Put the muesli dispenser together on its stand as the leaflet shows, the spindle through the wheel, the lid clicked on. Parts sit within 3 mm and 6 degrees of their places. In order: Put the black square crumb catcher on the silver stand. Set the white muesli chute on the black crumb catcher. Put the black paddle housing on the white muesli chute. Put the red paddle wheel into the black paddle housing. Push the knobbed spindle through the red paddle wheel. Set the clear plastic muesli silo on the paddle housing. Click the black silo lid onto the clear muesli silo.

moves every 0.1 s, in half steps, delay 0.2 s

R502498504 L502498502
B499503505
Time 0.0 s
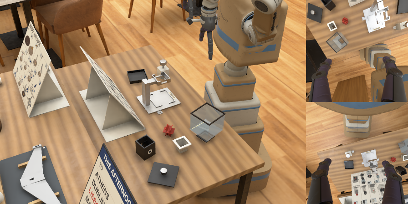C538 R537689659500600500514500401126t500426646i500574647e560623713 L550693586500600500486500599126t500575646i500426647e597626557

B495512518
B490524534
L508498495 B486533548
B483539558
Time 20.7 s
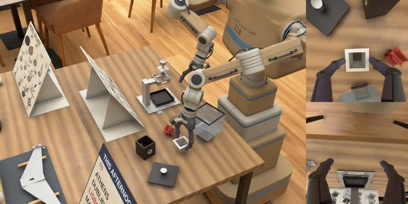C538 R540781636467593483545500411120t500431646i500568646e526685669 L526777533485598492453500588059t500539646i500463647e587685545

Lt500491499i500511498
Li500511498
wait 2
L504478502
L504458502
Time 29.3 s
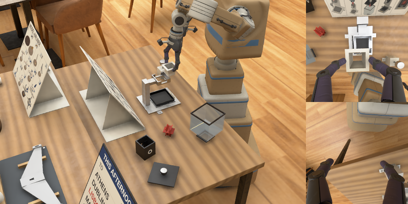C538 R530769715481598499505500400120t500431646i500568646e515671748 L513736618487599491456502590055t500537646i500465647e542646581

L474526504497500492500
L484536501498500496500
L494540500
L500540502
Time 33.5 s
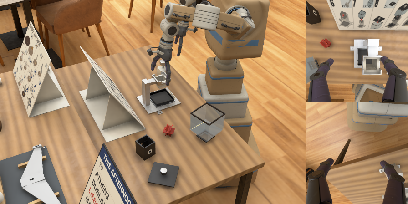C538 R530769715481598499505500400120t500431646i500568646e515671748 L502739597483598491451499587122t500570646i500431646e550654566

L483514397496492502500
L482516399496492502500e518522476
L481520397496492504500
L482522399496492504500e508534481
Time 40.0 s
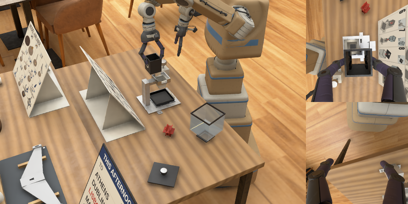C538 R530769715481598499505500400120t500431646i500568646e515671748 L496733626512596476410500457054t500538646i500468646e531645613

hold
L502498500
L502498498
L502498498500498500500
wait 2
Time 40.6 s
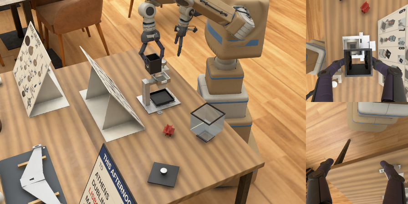C538 R530769715481598499505500400120t500431646i500568646e515671748 L496733626511597476410500457054t500538646i500468646e531645613

L523500490502500506500
L541502481505500512500
L548502474505500514500
L544506478505500512500
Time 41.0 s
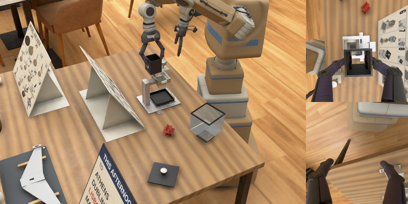C538 R530769715481598499505500400120t500431646i500568646e515671748 L498733624509597478410498456054t500538646i500468646e533644605

L531508487505500508500
L519510492502500506500
L512510497
L506508500
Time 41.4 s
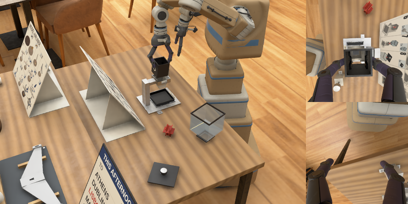C538 R530769715481598499505500400120t500431646i500568646e515671748 L506735620501598481410492456054t500538646i500468646e536644595

L502506502
L502506502
L506502500
L508498499
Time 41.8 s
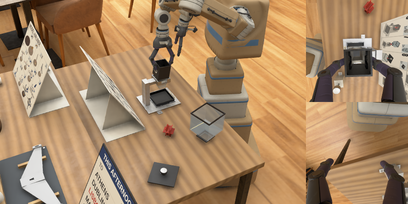C538 R530769715481598499505500400120t500431646i500568646e515671748 L506738620500598481410492456054t500538646i500468646e536645594

L510498499
L510498499500500498500
L504500502497500492500
L498502504495500486500
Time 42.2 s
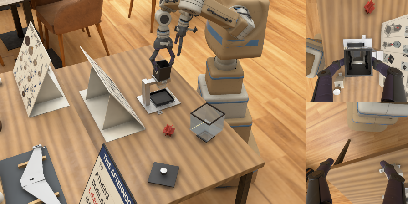C538 R530769715481598499505500400120t500431646i500568646e515671748 L507738619500598481410491457054t500539645i500469646e536645593

L494504504495500484500
L494506504495500484500
L496506504497500490500
L496508504
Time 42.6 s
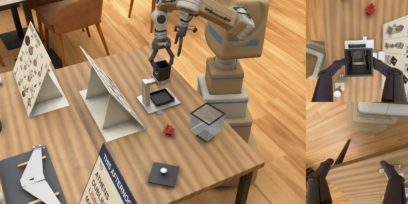C538 R530769715481598499505500400120t500431646i500568646e515671748 L507739619507597478410497457054t500540645i500470646e534646598

L498508502
L502506502
hold
hold
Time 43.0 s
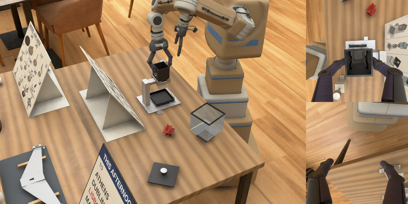C538 R530769715481598499505500400120t500431646i500568646e515671748 L505741620511597477410500457054t500539645i500469646e531648601

hold
Lt500483497i500524493
Lt500495500i500507499
Lt500501500i500499500
Lt500503500i500497500
L502500500t500505500i500494500
L502498500t500515500i500480500
Lt500512500i500482500
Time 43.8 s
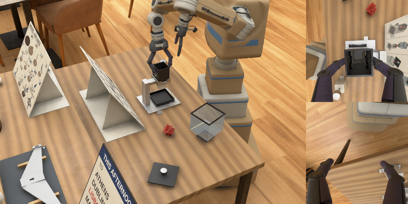C538 R530769715481598499505500400120t500431646i500568646e515671748 L505741620511597477410500457059t500542645i500467646e531648601

Lt500505500i500487500
Lt500494500i500502500
L502484504t500483500i500512500
L500466506
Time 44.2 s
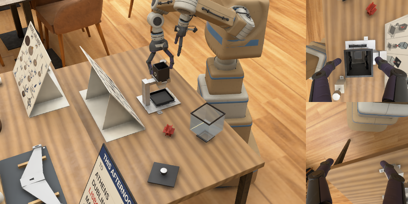C538 R530769715481598499505500400120t500431646i500568646e515671748 L505741620511597477410500457087t500553646i500450647e531648601

L502450498502490504500i500512500e520470498
L503444486507476507500t500497500i500505500e535460481
L507456465511464513500t500497500i500505500e542470446
L511476445515454515500t500496500i500504500e543494414
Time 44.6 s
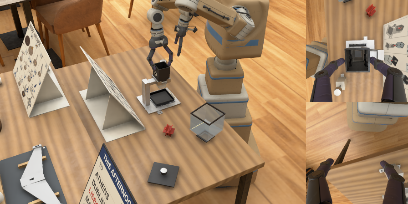C538 R530769715481598499505500400120t500431646i500568646e515671748 L505734620511597479412499452059t500538646i500463647e536642599

L515496435517448515500t500495500e544514398
L512510433519448512500t500497500i500506499e544532396
L513516435519446510500t500499500i500501500e546544400
L515520437519448508500t500499500
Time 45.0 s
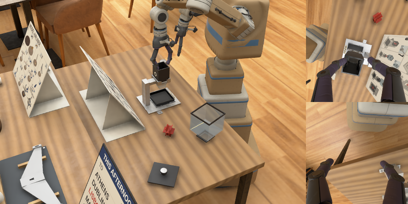C538 R530769715481598499505500400120t500431646i500568646e515671748 L507731608505600494434498425050t500534646i500467647e546644578

L515522437521446506500
L515524439522446504500
L513526441522448502500
L513528441522448502500
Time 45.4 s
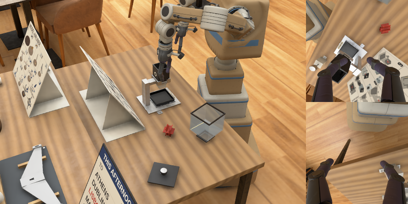C538 R530769715481598499505500400120t500431646i500568646e515671749 L509736594499599510468509406048t500533646i500468647e558655560

L513528441524448500500
L513530441524450496500
L513532443526450494500
L513532445525450492500
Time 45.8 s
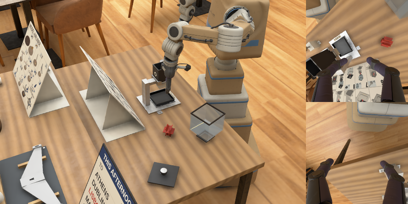C538 R530769715481598499505500400120t500431646i500568646e515671749 L512742582491596527506527404048t500532646i500468647e571668549

L513532443527452490500e529550484
L513532443527454490500
L513534445527454488500
L511534445529454486500
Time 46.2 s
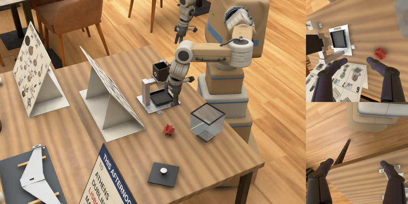C538 R530769715481598499505500400120t500431646i500568646e515671749 L514750569485590542542544420048t500532646i500468647e578679545

L511536445531454481500
L513536445533456481500e464524507
L512534451529462482500e451526512
L511530461525470484500e447522514
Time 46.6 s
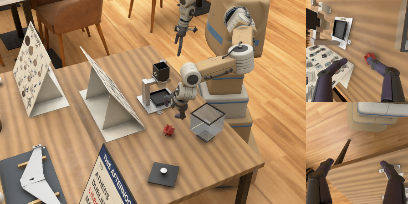C538 R530769715481598499505500400120t500431646i500568646e515671749 L516758557479580556570552451048t500532646i500468647e575683546

L508518475515480489500e461516511
L505504492e484508505
L502498502500498500500e496502502
Le496502502
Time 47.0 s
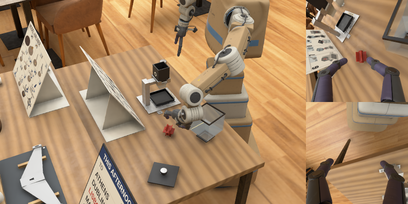C538 R530769715481598499505500400120t500431646i500568646e515671749 L517764550476573564583550474048t500532646i500468647e568686548

hold
hold
L499516512t500498500i500503500
L496536520t500488500i500512500
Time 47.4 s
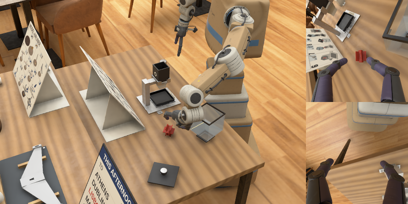C538 R530769715481598499505500400120t500431646i500568646e515671749 L517764550476573563583550474048t500532646i500468647e569686548

L494544525i500512500
L494542523t500488500i500512500
L496534518t500499500i500503499
L497526514t500494498i500510497
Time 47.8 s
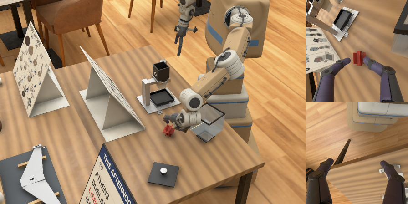C538 R530769715481598499505500400120t500431646i500568646e515671749 L516773554476573564583550474026t500521646i500479647e569691548

L499516510t500499500i500503499
L500508506t500492498i500510497
Lt500498501i500501501
L502498504t500499500i500504500
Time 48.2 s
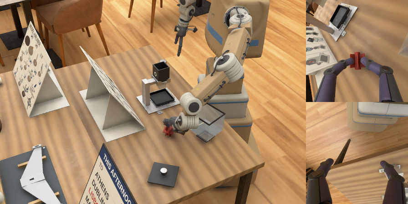C538 R530769715481598499505500400120t500431646i500568646e515671749 L515778556476573564583550474014t500516645i500485645e569693548

Lt500494498i500510497
Lt500487494i500520491
hold
Lt500506503i500491504
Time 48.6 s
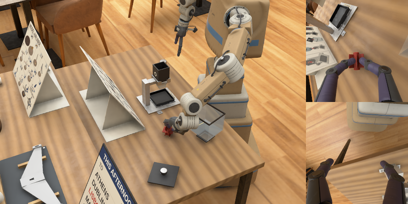C538 R530769715481598499505500400120t500431646i500568646e515671749 L515778556476573563583550474000t500510643i500494643e569693548

Lt500507504i500488505
L502494504t500508504i500487505
Lt500504502i500494502
hold
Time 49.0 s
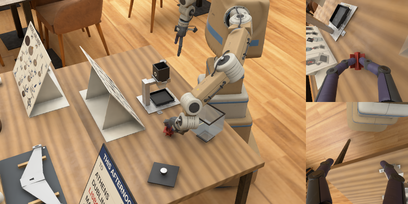C538 R530769715481598499505500400120t500431646i500568646e515671749 L515778556476573563583550474011t500514646i500487646e569693548

hold
Lt500500501i500500501
Lt500495500i500505500
Li500506500
Lt500494500i500507499
Lt500494500i500507500
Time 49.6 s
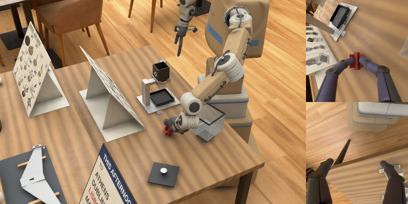C538 R530769715481598499505500400120t500431646i500568646e515671749 L515778556476573563583550474007t500511646i500488647e569693548

Lt500495500i500506500
Lt500496498i500507497
Lt500491495i500515492
Lt500486491i500522486
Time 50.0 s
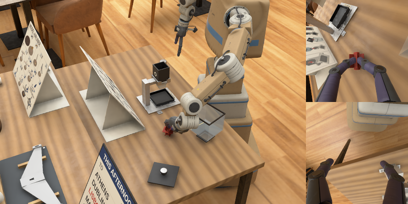C538 R530769715481598499505500400120t500431646i500568646e515671749 L515778556476573563583550474000t500508647i500491648e569693548

Li500521488
Lt500485492i500522488
Lt500485493
hold
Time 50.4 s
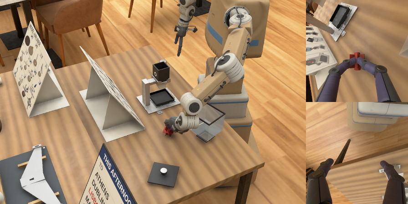C538 R530769715481598499505500400120t500431646i500568646e515671749 L515778556476573563583550474000t500507645i500493646e569693548

hold
L502484502
L502466502
L502452504
L502450504
L489454513496500498500
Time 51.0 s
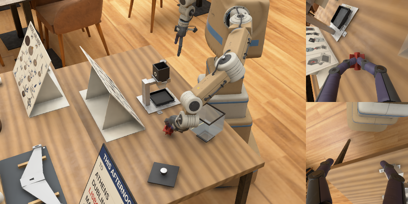C538 R530769715481598499505500400120t500431646i500568646e515671749 L515774556476574563583550474000t500507646i500493646e571690547

L468460529490500495500
L462452547483500491500
L469436563479500490500
L486424571475500490500
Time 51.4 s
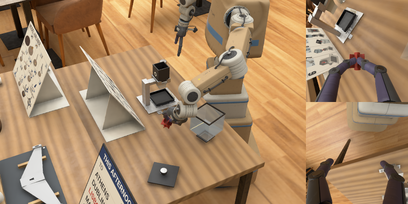C538 R530769715481598499505500400120t500431646i500568646e515671749 L510765560477577559584546471000t500507646i500493646e572686547

L500420576475500490500
L512422573477502490500
L518420573475502490500e483462507
L522424572477502490500e473446514
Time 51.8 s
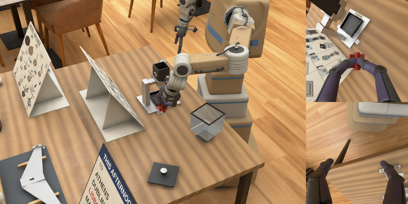C538 R530769715481598499505500400120t500431646i500568646e515671749 L508750574483588544587534464000t500507646i500493646e574681546

L528424574477500490500e468436521
L532426572477500488500e462424529
L534426571477502488500e459410542
L538426573477502488500e464398553
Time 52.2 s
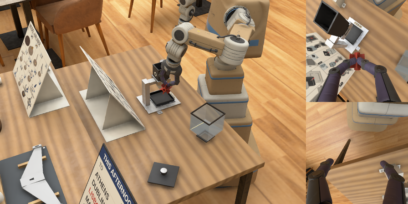C538 R530769715481598499505500400120t500431646i500568646e515671749 L513734588488596526589522459000t500507646i500493646e569668550

L540428573477500486500e469390567
L540436569477500488500e478392576
L535448563481500490500e486408577
L526466544489500491500e493438559
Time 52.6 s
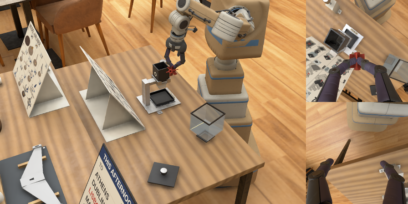C538 R530769715481598499505500400120t500431646i500568646e515671749 L520719602495600508590507456000t500507646i500493646e563645563

L512486521e496474528
L505496508502502496500
hold
hold
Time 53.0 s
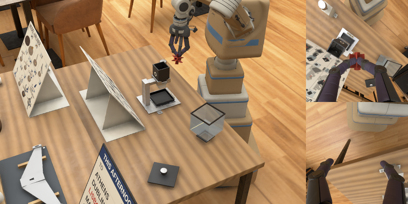C538 R530769715481598499505500400120t500431646i500568646e515671748 L524714609500600500590500456000t500507646i500493646e563637570

B498497505
B492489517
B484480532
B478471546
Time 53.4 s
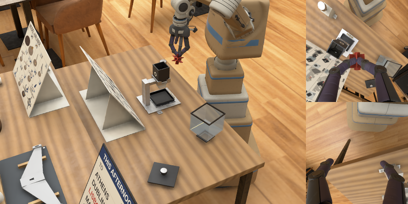C538 R530769715481598499507500400120t500431646i500568646e515671749 L526714608501600500590500457000t500507646i500493646e567637572

B473462559
B470458566
B468456570
B469455570
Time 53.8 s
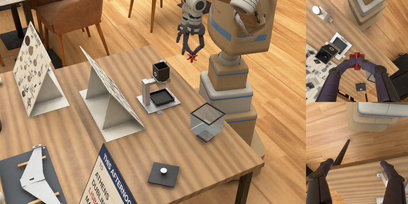C538 R536769719481598496521500402120t500431646i500568646e516671751 L547714614500600500596500471000t500507646i500493646e596637584

B472460563
B475466554
B481476539
B488485524
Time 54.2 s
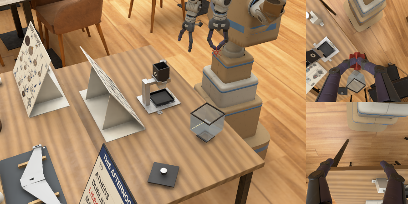C538 R542769726483598492540500408120t500431646i500568646e516671752 L574714625500600500599500490000t500507646i500493646e626637604

hold
hold
hold
hold
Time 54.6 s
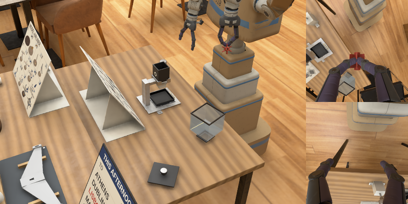C538 R544769728483598491545500411120t500431646i500568646e516671753 L581714629500600500600500496000t500507646i500493646e632637609

hold
hold
hold
hold
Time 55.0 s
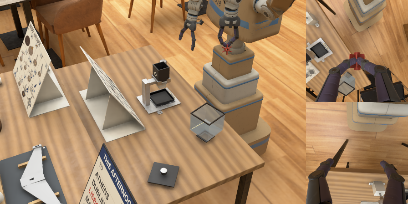C538 R544769728483598491545500411120t500431646i500568646e517671753 L582714629500600500600500496000t500507646i500493646e632637609

hold
hold
L492492503498518502500
L484488501496536504500
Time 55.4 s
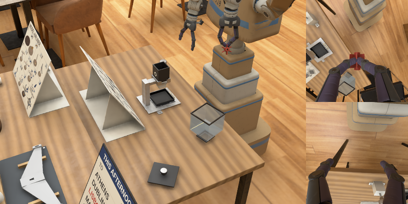C538 R544769728483598491545500411120t500431646i500568646e517671753 L581714628500600500600500496000t500507646i500493646e632637609

L476488500497550506500
L472492498495558506500
L468494497493560507500
L468494497493562507500e485492511
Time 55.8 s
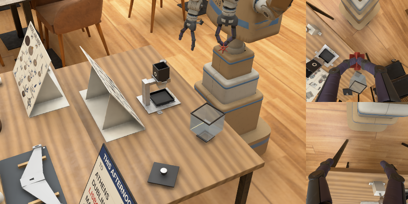C538 R544769728483598491545500411120t500431646i500568646e517671753 L576712628496600498593503462000t500507646i500493646e630636610

L468496499493562507500e487492511
L470498498491562507500e485494509
L470498498491560507500
L470498498488560505500
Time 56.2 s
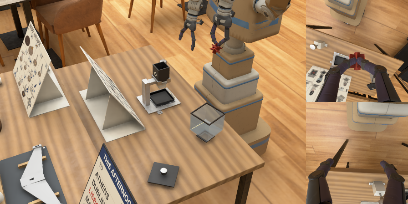C538 R544769728483598491545500411120t500431646i500568646e517671753 L569712627491599496566503425000t500507646i500493646e627635612

L470500496488560505500
L468500499488560505500
L468500499486560503500
L470500498486560503500e478508500
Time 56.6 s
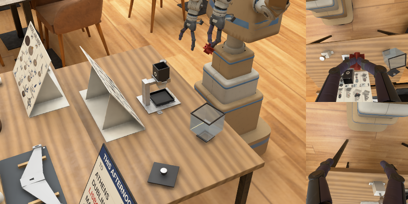C538 R544769728483598491545500411120t500431646i500568646e517671753 L562713625485599493527498404000t500507646i500493646e624635613

L470500498484560503500
L470500496484560503500
L468502497482560503500
L468502499482560503500
